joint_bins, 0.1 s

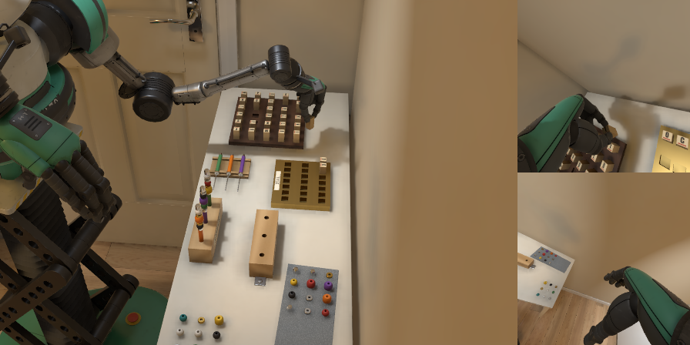R joints 98 79 -45 121 -88 104 -140, 367 -307 479, -1 0 -100, 100 0 -1, 96, tips 15 -12 123, 21 106 124, 4 106 125, -13 107 122, -28 104 102. L joints 26 17 9 92 -16 -92 46, 523 452 107, 0 1 -100, -46 -89 -1, 3, tips 15 -34 124, 16 -59 126, 7 -45 63, -10 -42 57, -22 -41 51. Torso joints 305. Base. Camera 795 -789 1036, -24 71 -66, 95 31 0

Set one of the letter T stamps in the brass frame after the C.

128 128 128 128 128 128 128 255 128 128 128 128 128 128 128 128 128 128 128 128 128 128 128 126 129 126 131 141 135 112 0 128 128 128 128 128 128 128 128 128 127 127 127 128 128 128 128 128 128 128
